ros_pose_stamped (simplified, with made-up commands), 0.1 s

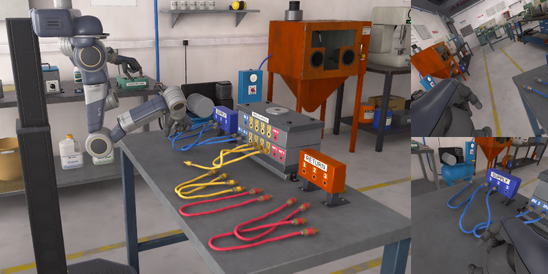R 377 -132 976, -25 44 -86, 86 50 0, 20, tips 15 22 124, 15 71 125, 6 44 74, -10 40 66, -21 39 60. L 395 453 1106, 37 -20 -91, -93 -17 -34, 19, tips 15 -23 124, 15 -71 125, 6 -43 74, -10 -40 66, -21 -39 60. Base. Camera -116 -1567 1445, 39 87 -31, 91 -41 0
right_pose: {position: {x: 0.3773, y: -0.1316, z: 0.9765}, orientation: {x: -0.480, y: -0.837, z: -0.130, w: 0.226}}
right_gripper: {position: 0.0201}
right_thumb: {thumb_x: 0.0154, thumb_y: 0.0223, thumb_z: 0.1240}
right_index: {index_x: 0.0151, index_y: 0.0712, index_z: 0.1254}
right_middle: {middle_x: 0.0064, middle_y: 0.0436, middle_z: 0.0741}
right_ring: {ring_x: -0.0098, ring_y: 0.0403, ring_z: 0.0659}
right_little: {little_x: -0.0210, little_y: 0.0387, little_z: 0.0598}
left_pose: {position: {x: 0.3945, y: 0.4528, z: 1.1056}, orientation: {x: -0.735, y: 0.643, z: -0.208, w: 0.049}}
left_gripper: {position: 0.0193}
left_thumb: {thumb_x: 0.0147, thumb_y: -0.0231, thumb_z: 0.1240}
left_index: {index_x: 0.0150, index_y: -0.0715, index_z: 0.1253}
left_middle: {middle_x: 0.0062, middle_y: -0.0433, middle_z: 0.0740}
left_ring: {ring_x: -0.0097, ring_y: -0.0399, ring_z: 0.0660}
left_little: {little_x: -0.0210, little_y: -0.0387, little_z: 0.0599}
base: {forward: 0.0000, left: 0.0000, turn_left: 0.000}

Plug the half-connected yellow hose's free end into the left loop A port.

right_pose: {position: {x: 0.3759, y: -0.1297, z: 0.9773}, orientation: {x: -0.481, y: -0.838, z: -0.130, w: 0.225}}
right_gripper: {position: 0.0202}
right_thumb: {thumb_x: 0.0152, thumb_y: 0.0227, thumb_z: 0.1240}
right_index: {index_x: 0.0150, index_y: 0.0715, index_z: 0.1252}
right_middle: {middle_x: 0.0064, middle_y: 0.0437, middle_z: 0.0743}
right_ring: {ring_x: -0.0098, ring_y: 0.0404, ring_z: 0.0656}
right_little: {little_x: -0.0209, little_y: 0.0391, little_z: 0.0597}
left_pose: {position: {x: 0.3929, y: 0.4550, z: 1.1053}, orientation: {x: -0.735, y: 0.643, z: -0.210, w: 0.049}}
left_gripper: {position: 0.0194}
left_thumb: {thumb_x: 0.0148, thumb_y: -0.0230, thumb_z: 0.1241}
left_index: {index_x: 0.0149, index_y: -0.0715, index_z: 0.1252}
left_middle: {middle_x: 0.0061, middle_y: -0.0435, middle_z: 0.0737}
left_ring: {ring_x: -0.0098, ring_y: -0.0399, ring_z: 0.0659}
left_little: {little_x: -0.0207, little_y: -0.0386, little_z: 0.0599}
base: {forward: 0.0109, left: -0.0148, turn_left: -0.010}
